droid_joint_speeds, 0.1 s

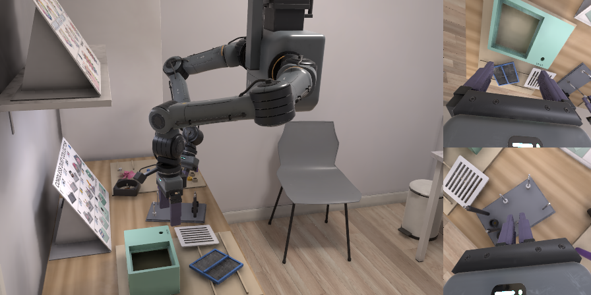R joints 74 35 -124 117 -14 -39 -89, 372 -29 918, 36 44 -82, 78 -63 0, 13. L joints 93 61 -107 103 -76 -2 -39, 455 370 1038, 0 0 -100, 17 -98 0, 94. Torso joints 630. Base. Camera 582 1425 1653, -24 -90 -36, -97 24 2

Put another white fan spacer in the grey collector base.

[-0.02, -0.01, -0.01, -0.03, 0.03, 0.01, -0.03, 1.00, 0.00, 0.00, 0.00, 0.00, 0.00, 0.00, 0.00, 0.00, 0.000, 0.000, 0.000, 0.00]
